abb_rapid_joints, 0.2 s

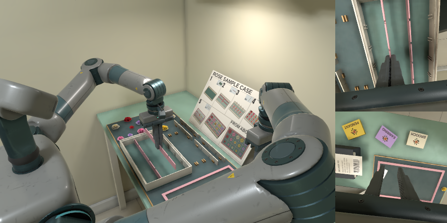R joints 131 35 -126 92 -58 81 -39, 627 -256 173, 1 0 -100, -99 13 0, 34. L joints 108 40 -98 118 -76 87 -21, 517 166 78, 0 0 -100, -99 14 0, 2. Torso joints 528. Base. Camera 76 -582 727, 48 73 -49, 82 -57 -5
T_ROB_R: MoveAbsJ [130.9,35.5,-125.6,91.8,-58.0,81.0,-38.9], vmax, fine, tool0;
T_ROB_R: g_MoveTo 33.7;
T_ROB_L: MoveAbsJ [108.4,39.5,-98.1,117.7,-75.9,86.8,-21.2], vmax, fine, tool0;
T_ROB_L: g_MoveTo 2.1;
Set_torso [527.8];
Set_base [0.0,0.0,0.0];

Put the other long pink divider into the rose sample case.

T_ROB_L: MoveAbsJ [107.6,39.5,-98.4,117.9,-76.9,86.2,-21.1], vmax, fine, tool0;
T_ROB_L: g_MoveTo 0.0;
